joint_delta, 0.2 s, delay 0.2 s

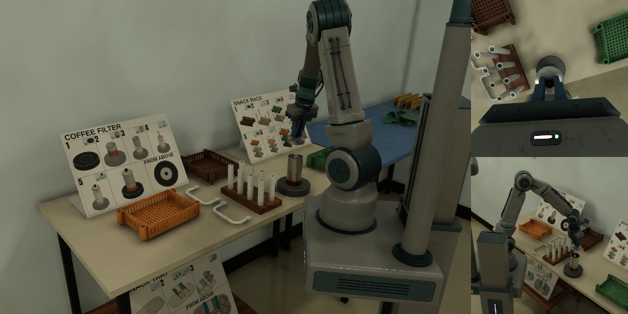R joints 43 17 -37 119 27 37 -43, 199 -440 1012, 14 -19 -97, -81 -58 0, 16. Torso joints 532. Base. Camera 239 986 1494, 12 -92 -38, -99 -14 1

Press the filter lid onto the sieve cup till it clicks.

R510511509506516485484492 B500500500
